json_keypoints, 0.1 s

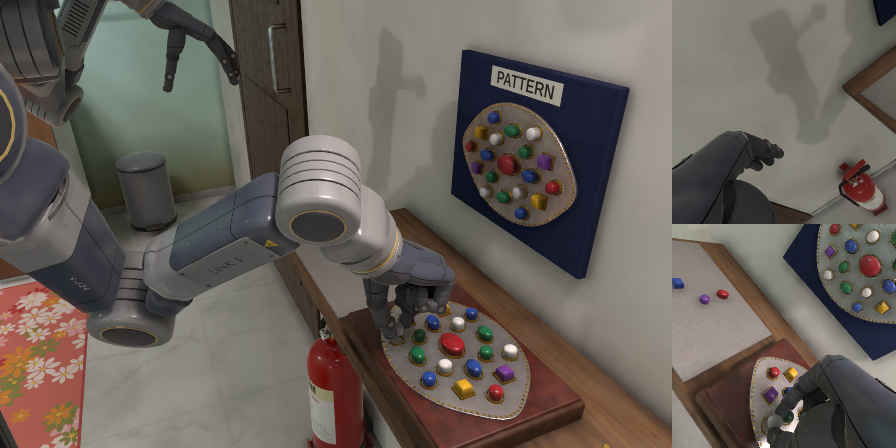R 446 -212 54, 1 0 -100, 94 34 1, 2, tips 15 35 124, 16 60 125, 7 44 66, -10 42 59, -22 41 53. L 334 341 232, 0 0 -100, -100 0 0, 96, tips 15 12 123, 21 -106 124, 4 -106 125, -13 -107 122, -28 -104 102. Base. Camera 227 -611 424, 31 83 -47, 93 -37 -4
{"right": {"points": [445.3, -212.2, 173.5, 435.6, -215.8, 53.5, 456.3, -208.3, 53.6], "thumb": [15.0, 34.9, 124.2], "index": [16.0, 60.0, 125.2], "middle": [6.8, 43.9, 66.3], "ring": [-9.8, 42.0, 58.9], "little": [-21.6, 40.6, 53.3]}, "left": {"points": [333.8, 340.7, 351.8, 275.6, 341.0, 231.9, 391.6, 341.0, 231.7], "thumb": [15.0, 12.0, 123.1], "index": [21.1, -105.7, 124.2], "middle": [4.0, -106.2, 125.3], "ring": [-12.5, -106.9, 121.5], "little": [-28.1, -104.4, 102.2]}, "base": [0.0, 0.0, 0.000]}

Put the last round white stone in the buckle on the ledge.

{"right": {"points": [444.8, -211.9, 173.3, 436.0, -215.2, 53.3, 454.8, -208.4, 53.4], "thumb": [15.7, 38.7, 123.0], "index": [16.6, 56.2, 124.1], "middle": [6.8, 44.0, 66.8], "ring": [-9.8, 41.0, 59.9], "little": [-21.6, 40.6, 54.1]}, "left": {"points": [333.9, 340.6, 351.8, 275.6, 341.0, 231.9, 391.6, 341.0, 231.6]}, "base": [0.1, 0.0, 0.000]}
